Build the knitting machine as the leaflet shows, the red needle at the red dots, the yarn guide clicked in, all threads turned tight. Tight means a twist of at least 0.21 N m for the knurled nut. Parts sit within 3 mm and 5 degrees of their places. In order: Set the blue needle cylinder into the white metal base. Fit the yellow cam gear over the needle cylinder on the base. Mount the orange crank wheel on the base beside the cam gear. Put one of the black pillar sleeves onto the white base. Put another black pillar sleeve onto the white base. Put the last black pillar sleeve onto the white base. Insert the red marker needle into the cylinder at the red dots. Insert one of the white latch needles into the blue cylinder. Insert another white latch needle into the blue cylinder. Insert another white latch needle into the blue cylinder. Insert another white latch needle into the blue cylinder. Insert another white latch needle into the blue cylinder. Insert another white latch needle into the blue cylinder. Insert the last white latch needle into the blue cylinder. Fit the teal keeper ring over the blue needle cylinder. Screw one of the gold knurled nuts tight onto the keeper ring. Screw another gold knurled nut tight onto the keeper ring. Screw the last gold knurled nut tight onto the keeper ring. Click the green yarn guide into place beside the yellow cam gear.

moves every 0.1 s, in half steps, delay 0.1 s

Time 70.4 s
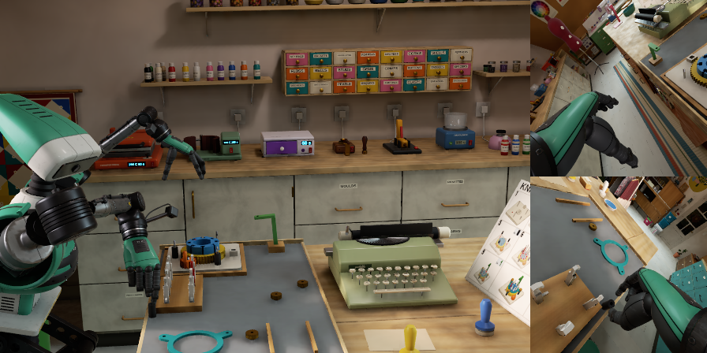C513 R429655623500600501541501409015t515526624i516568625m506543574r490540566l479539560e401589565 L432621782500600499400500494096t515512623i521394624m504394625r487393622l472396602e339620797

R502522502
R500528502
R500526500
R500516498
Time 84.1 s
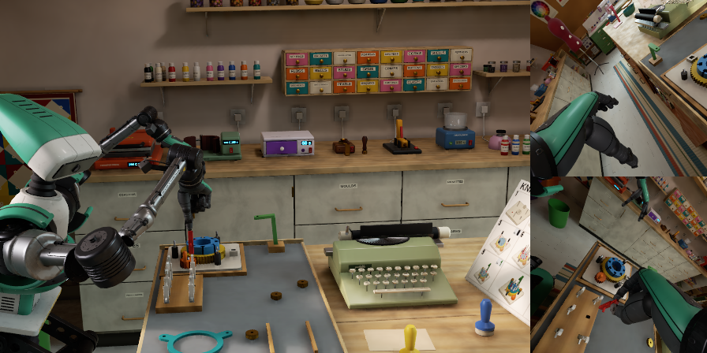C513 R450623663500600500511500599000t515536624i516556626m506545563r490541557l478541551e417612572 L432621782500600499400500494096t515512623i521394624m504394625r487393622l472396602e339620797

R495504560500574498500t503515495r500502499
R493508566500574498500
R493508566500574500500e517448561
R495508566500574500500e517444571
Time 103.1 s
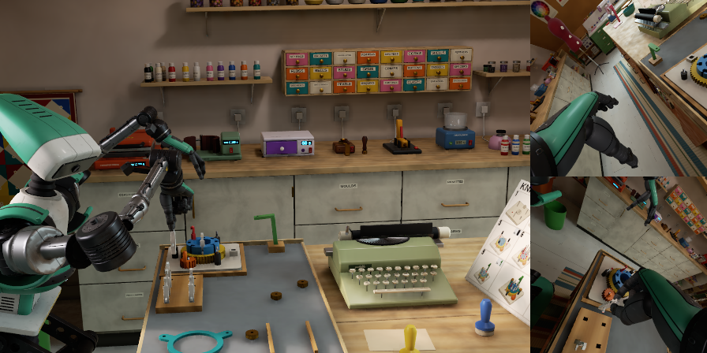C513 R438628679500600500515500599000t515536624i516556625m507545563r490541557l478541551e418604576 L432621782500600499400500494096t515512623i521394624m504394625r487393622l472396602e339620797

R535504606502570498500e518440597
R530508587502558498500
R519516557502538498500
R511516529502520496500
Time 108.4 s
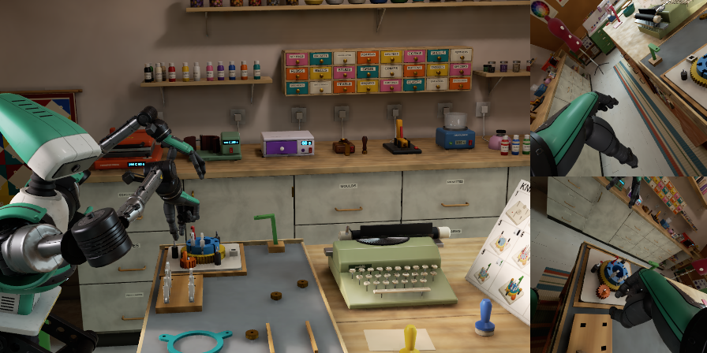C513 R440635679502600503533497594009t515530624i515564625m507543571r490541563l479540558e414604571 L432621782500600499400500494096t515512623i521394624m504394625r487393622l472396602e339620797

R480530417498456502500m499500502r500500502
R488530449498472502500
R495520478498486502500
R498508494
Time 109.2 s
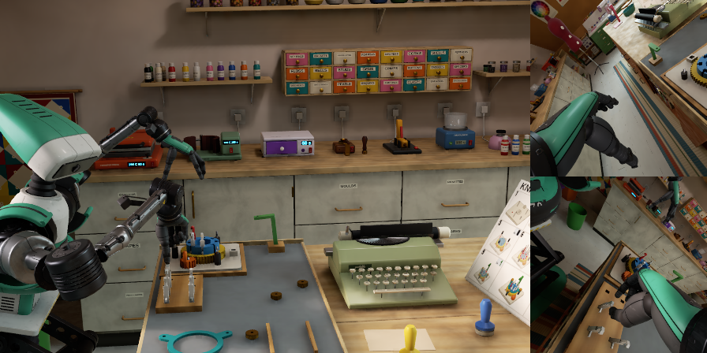C513 R435643657501600501493499600009t515529625i515564625m506543574r490541566l479539559e405614559 L432621782500600499400500494096t515512623i521394624m504394625r487393622l472396602e339620797

R498522500
R498520498
R500512498
R500504500
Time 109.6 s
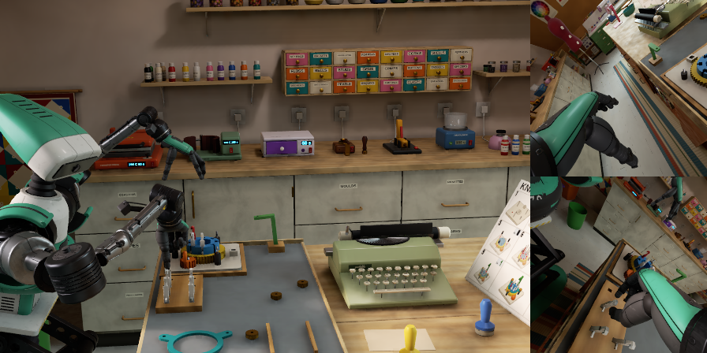C513 R435647657500600501493499600009t515529625i515564625m506543574r490541566l479539559e405616558 L432621782500600499400500494096t515512623i521394624m504394625r487393622l472396602e339620797

hold
Rt501504500i500498500
Rt500506500i500496500
Rt500506500i500495500
Rt500506500i500495500
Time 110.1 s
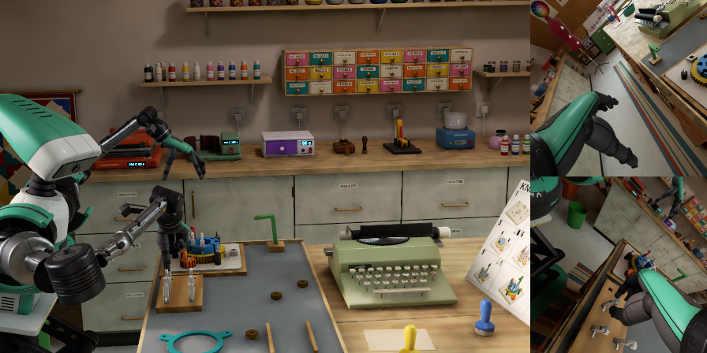C513 R435648657500600501493499600005t515533625i516562625m506543574r490541566l479539559e405616558 L432621782500600499400500494096t515512623i521394624m504394625r487393622l472396602e339620797

Rt500506500i500495500
Rt500502499i500499499
Rt501506498i501494498m500500499
Rt501511496i502489496m501500497r500500497l500500497
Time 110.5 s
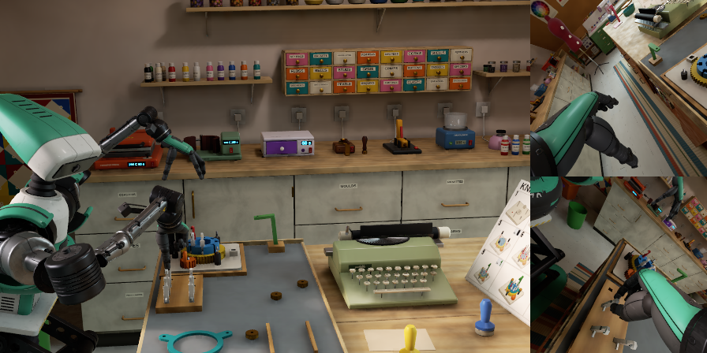C513 R435648657500600501493499600000t515537625i516559626m506543574r490541566l479539559e405616558 L432621782500600499400500494096t515512623i521394624m504394625r487393622l472396602e339620797

Rt502515495i503486495l501500497
Ri502487495m500500497r500500497
Ri502486495m500500497r500500497l501501498
Rm500500497l500500498
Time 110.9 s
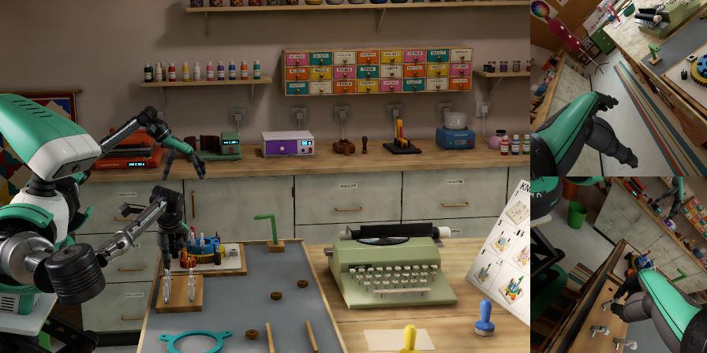C513 R435648657500600501493499600000t515538624i517558625m507543571r490541563l479540557e405616558 L432621782500600499400500494096t515512623i521394624m504394625r487393622l472396602e339620797

Rm500500497r500500497l500500498
R500496500m500500497r500500497l500500498
R500480500
R502462504498498500500m500500497r499501498l500501498
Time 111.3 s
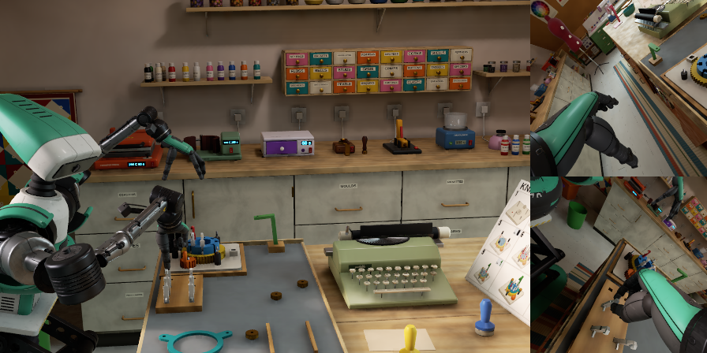C513 R435648657500600501493499600000t515537625i516558625m507544567r491541559l479540554e405616558 L432621782500600499400500494096t515512623i521394624m504394625r487393622l472396602e339620797

R513450525498488500500
R526446549500478500500e552472556
R537448570500468500500m500501498r500501499l500501499e564470581
R544448582500462500500e571476605
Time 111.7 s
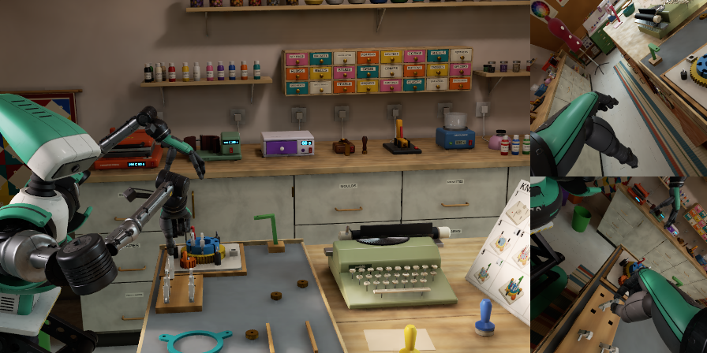C513 R438638662500600500485500599000t515537625i516558625m507544564r490541557l478541552e411612565 L432621782500600499400500494096t515512623i521394624m504394625r487393622l472396602e339620797

R546448588500460500500e565476619
R546450588500458500500r500501499e552474628
R546450588500458498500e540474640
R546452588500460498500e523472649
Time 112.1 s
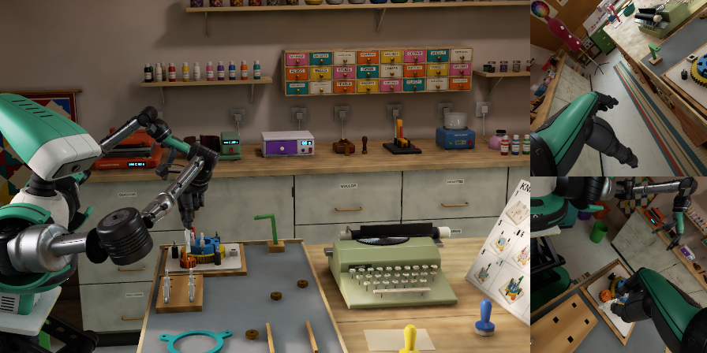C513 R448627680500600500456500590000t515537625i516558625m507545563r490542556l478542551e425606591 L432621782500600499400500494096t515512623i521394624m504394625r487393622l472396602e339620797

R539464574502466500500e508474634
R531480559500470500500
R530486551500470498500
R524506545500478498500e475484605
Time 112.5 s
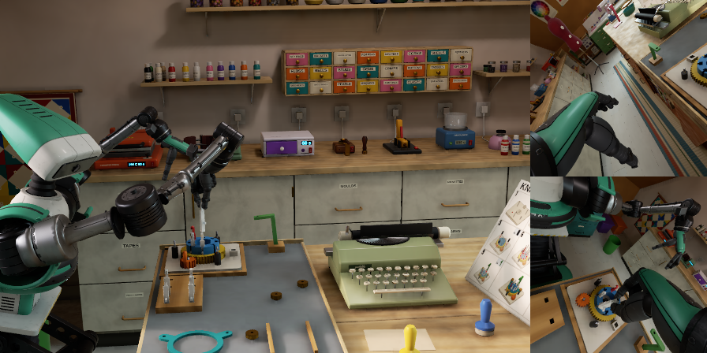C513 R456620697499600500434499575000t515537625i516558625m507545563r490543556l478542551e427601620 L432622782500600499400500494096t515512623i521394624m504394625r487393622l472396602e339620797

R518540537500488498500e483504563
R513556521e501520520
R508558506e512526491
R504536498
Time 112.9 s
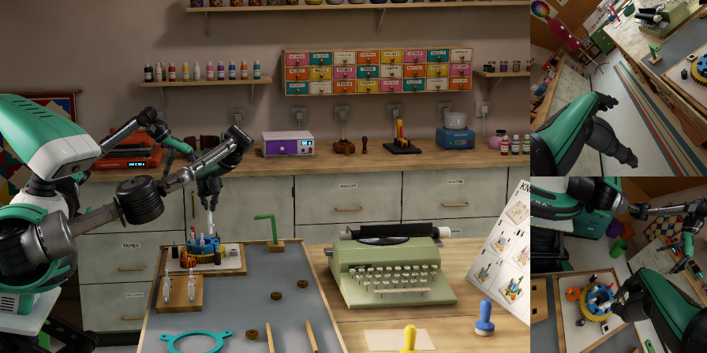C513 R460627705500600500425499567000t515537625i516558625m507545563r490543556l478542551e424602636 L432622782500600499400500494096t515512623i521394624m504394625r487393622l472396602e339620797

R500516498
hold
hold
hold
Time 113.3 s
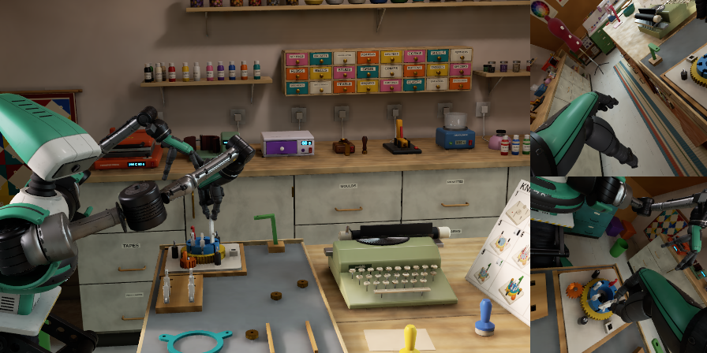C513 R460632704500600500426500567000t515537625i516558625m507545563r490543556l478542551e426604633 L432621782500600499400500494096t515512623i521394624m504394625r487393622l472396602e339620797

R500500498502504500500
R500502498502508502500
R498502498502510502500t503515494i502487495
R498502498504510500500
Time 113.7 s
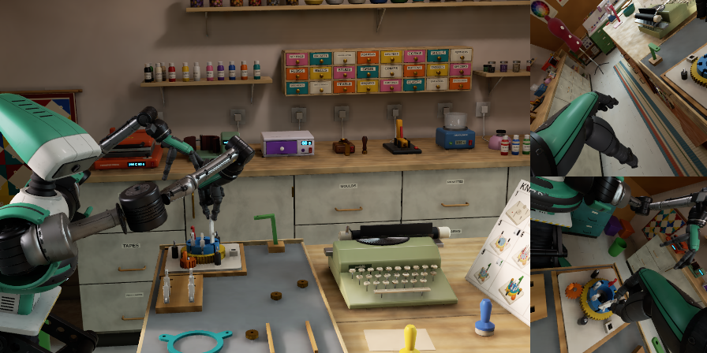C513 R460632704500600501428499569000t515537625i516558625m507545563r490543556l478542551e426604632 L432621782500600499400500494096t515512623i521394624m504394625r487393622l472396602e339620797

R500504500504508500500
R500508500
R500512500
R500512500
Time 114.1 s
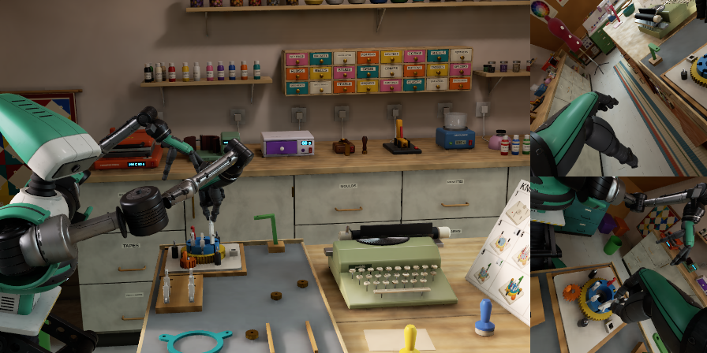C513 R460633704499600503432497573000t516538624i516558625m507545563r490543556l478542551e427605628 L432621782500600499400500494096t515512623i521394624m504394625r487393622l472396602e339620797

R500498500t502513495
hold
hold
hold
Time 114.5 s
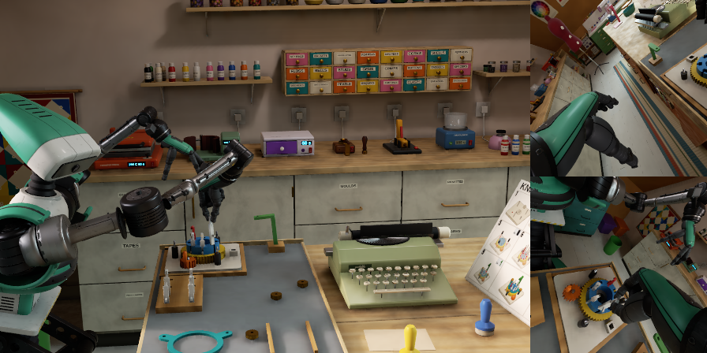C513 R460633705499600503432497573000t516538624i516558625m507545563r490543556l478542551e428606627 L432621782500600499400500494096t515512623i521394624m504394625r487393622l472396602e339620797

hold
hold
R500496498
R500492498
hold
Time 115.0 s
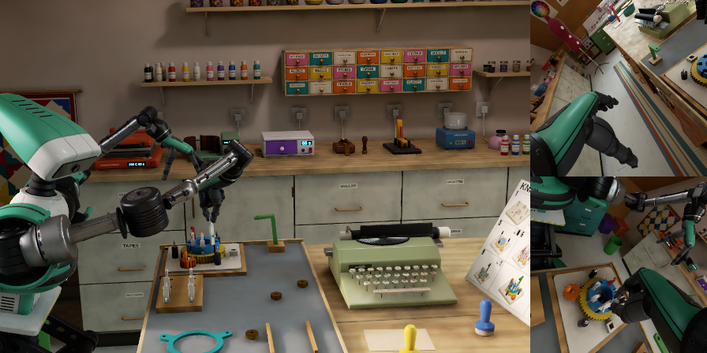C513 R460633704499600503432497573000t516538624i516558625m507545563r490543556l478542551e428606627 L432621782500600499400500494096t515512623i521394624m504394625r487393622l472396602e339620797

hold
hold
R500500500502500502500
R502500498508496506500
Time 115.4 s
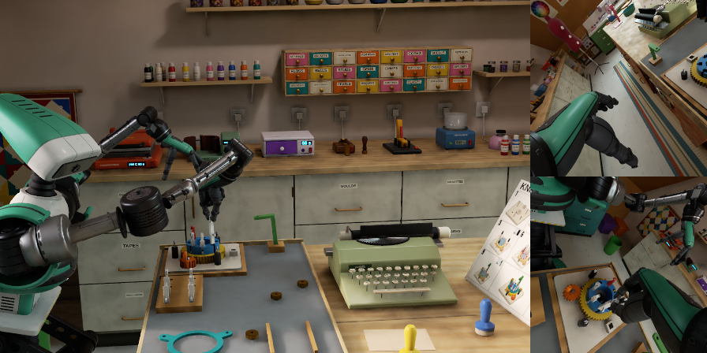C513 R460632704499600503432497573000t516538624i516558625m507545563r490543556l478542551e427605628 L432621782500600499400500494096t515512623i521394624m504394625r487393622l472396602e339620797

R504502498508494506500
R502506498
R498510500
R498512500
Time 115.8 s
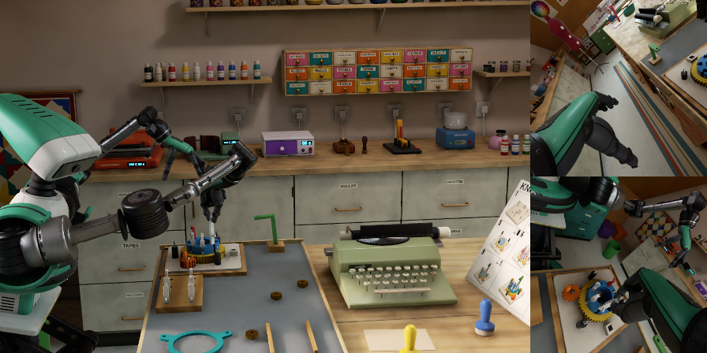C513 R461633704496600507430492571000t516538624i516558625m507545563r490543556l478542551e428607628 L432621782500600499400500494096t515512623i521394624m504394625r487393622l472396602e339620797

R500512500
R500510500
R500510500
R500510500
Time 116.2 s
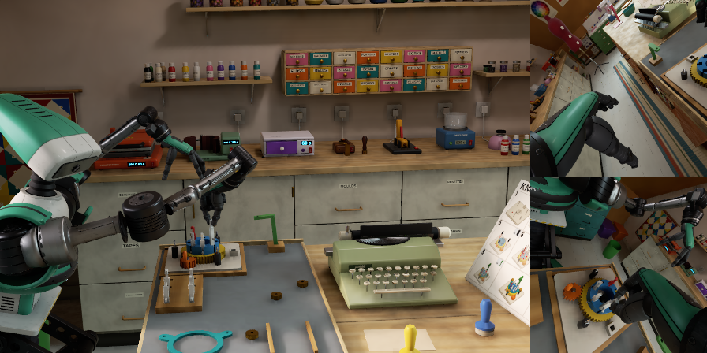C513 R460636704496600507430492571000t516538624i516558625m507545563r490543556l478542551e428608627 L432621782500600499400500494096t515512623i521394624m504394625r487393622l472396602e339620797

R500510498
R500510498
R500510500
R498510500
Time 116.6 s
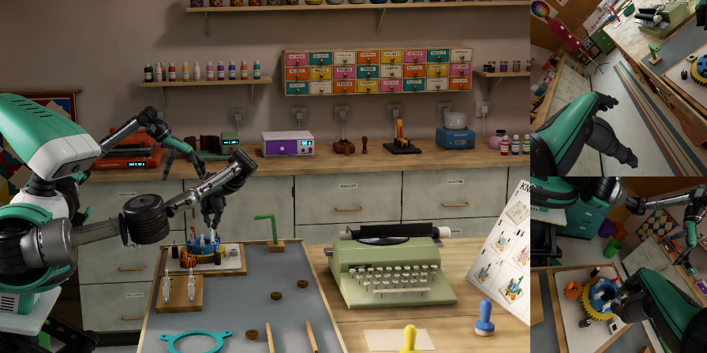C513 R461638704496600507430492571000t516538624i516558625m507545563r490543556l478542551e429610627 L432621782500600499400500494096t515512623i521394624m504394625r487393622l472396602e339620797

R498510500t501513496i502485495
R500510500
R500510500
R500510500
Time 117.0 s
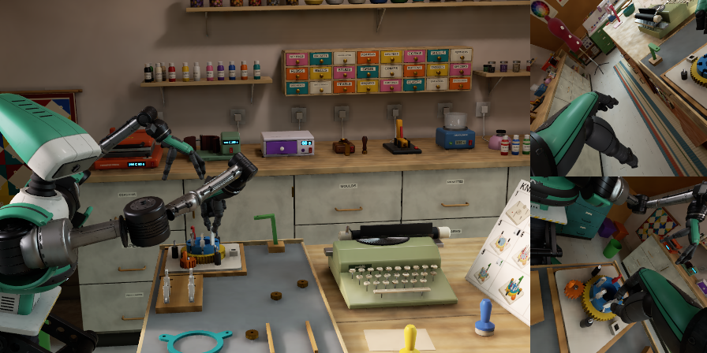C513 R461640704496600507430492571000t515537624i516558625m507545563r490543556l478542551e429611626 L432621782500600499400500494096t515512623i521394624m504394625r487393622l472396602e339620797

R500510500
R500512500
R498512500
R498510500
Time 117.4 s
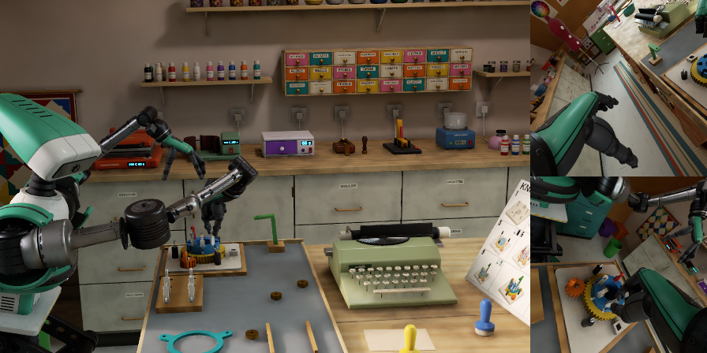C513 R461643704496600507430492571000t515537624i516558625m507545563r490543556l478542551e429612626 L432621782500600499400500494096t515512623i521394624m504394625r487393622l472396602e339620797

R500506498
hold
R500502500
hold
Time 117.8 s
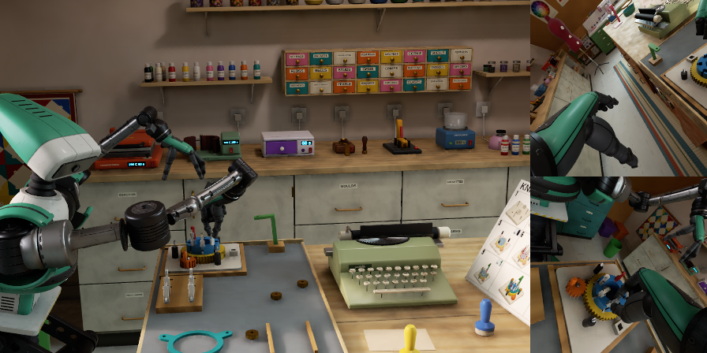C513 R460644704496600507430492571000t515537624i516558625m507545563r490543556l478542551e429613625 L432621782500600499400500494096t515512623i521394624m504394625r487393622l472396602e339620797

hold
Rt501507498i501493498
R500500500t500499500i500499500
Ri500501500
Rt500498500i500501500
Rt500498500i500502500
R500496500t500498500i499503500
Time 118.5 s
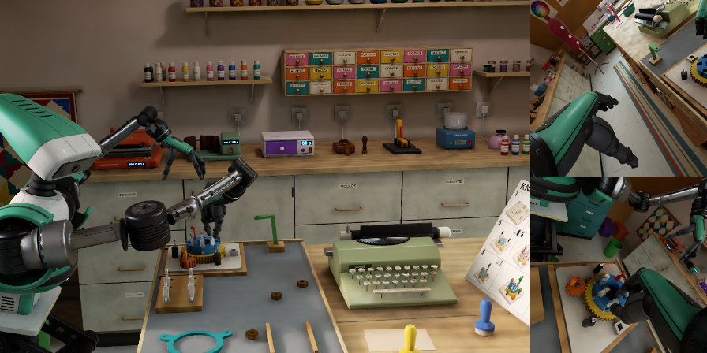C513 R460644704496600507430492571002t515535624i516559626m507545563r490543556l478542551e429613625 L432621782500600499400500494096t515512623i521394624m504394625r487393622l472396602e339620797

R500478500t500495500i499505500m500500503r500500503l500498502
R498460494500502500500m500499504r500499504l501498503e496476498
R493456470500510500500m500499508r500498507l501498506e502474456
R489464441498520498500
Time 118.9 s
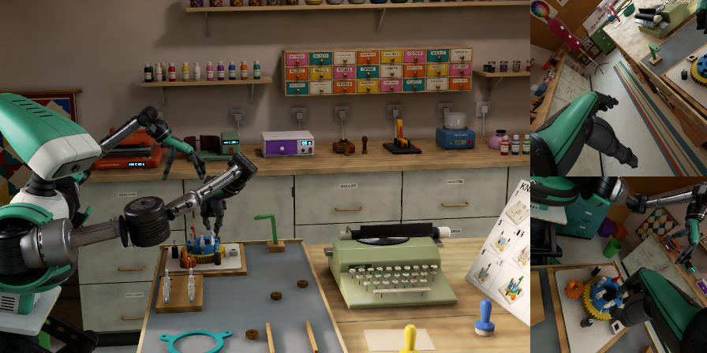C513 R460639703496600507431492572009t515530624i515564626m507544566r490542559l479540554e429611625 L432621782500600499400500494096t515512623i521394624m504394625r487393622l472396602e339620797

R486484413498530498500r500501503l500500503
R483502395498536500500m499500502r500500502l500500502
R479512387496538500500m499500502r500500502l500500502e470506355
R479512387496540500500m500500502e454500362
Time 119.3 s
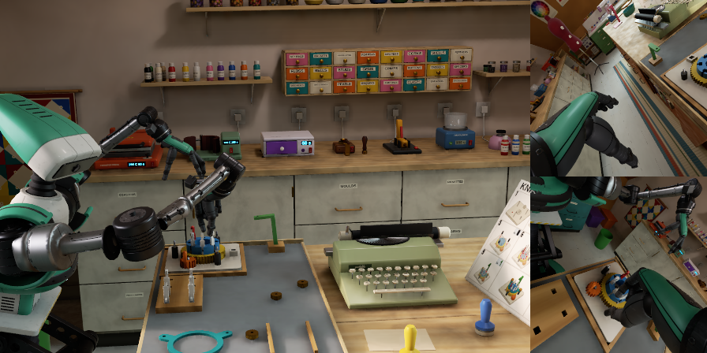C513 R458636687499600506446494584009t515530624i515565626m507543571r490541564l479539558e428610600 L432621782500600499400500494096t515512623i521394624m504394625r487393622l472396602e339620797

R479512389496540500500m500500502r500499501e445506375
R481512389496538502500e437506389
R481512391496538502500
R483512397496536502500
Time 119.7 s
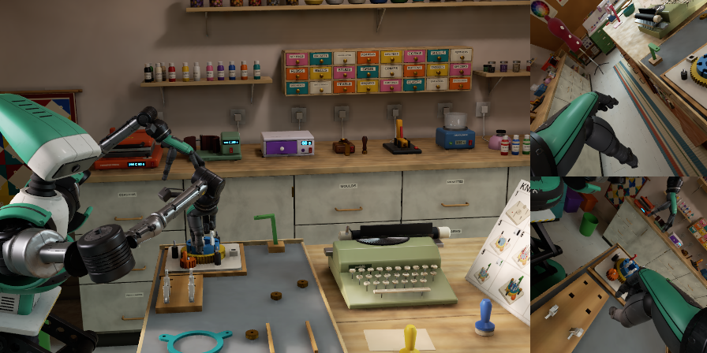C513 R454639660501600503477497597009t515530624i515565626m506543574r490540566l478539559e417611573 L432621782500600499400500494096t515512623i521394624m504394625r487393622l472396602e339620797

R485520423496526502500
R492522456496516500500
R499514482
R500506496
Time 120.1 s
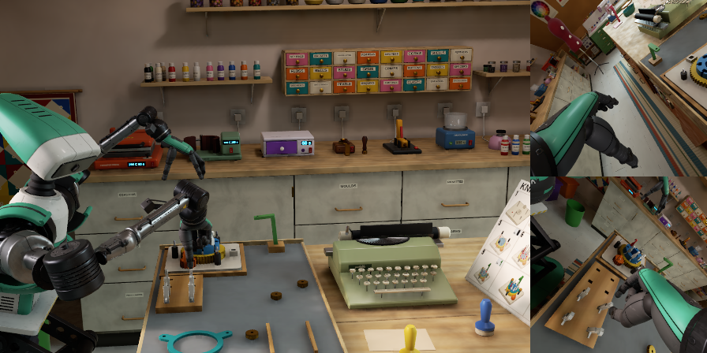C513 R451643645501600501494499600009t515530624i515565626m506543574r490540566l478539559e405614558 L432621782500600499400500494096t515512623i521394624m504394625r487393622l472396602e339619797

R500500500500500502500
hold
R500500500
R500508500
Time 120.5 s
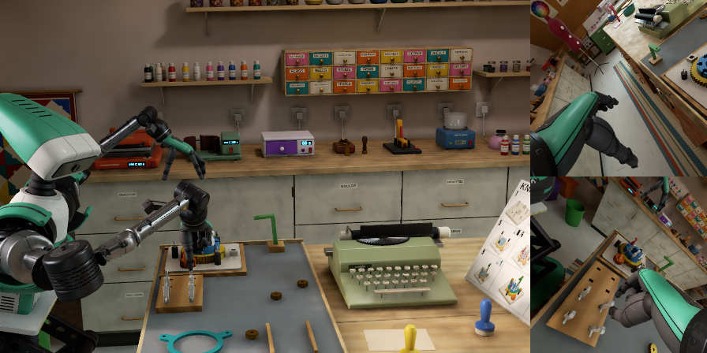C513 R451643645500600501494499600009t515530624i515565626m506543574r490540566l478539559e404614558 L432621782500600499400500494096t515512623i521394624m504394625r487393622l472396602e339619797

R500516500
R500520500
R500520500
R500512500
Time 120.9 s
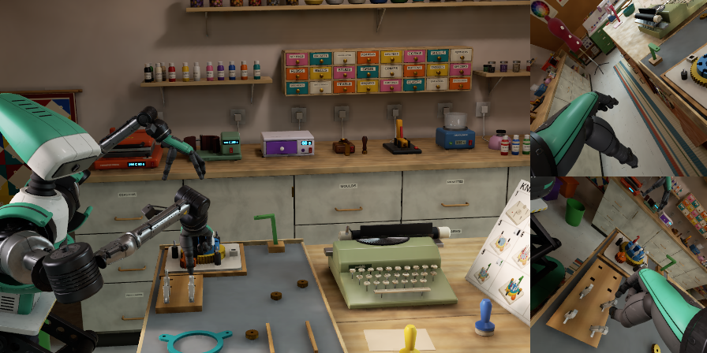C513 R451647645500600501494499600009t515530624i515565626m506543574r490540566l478539559e404615558 L432621782500600499400500494096t515512623i521394624m504394625r487393622l472396602e339619797

hold
hold
Rt500505500i501493500
hold
Rt500505500i501493500
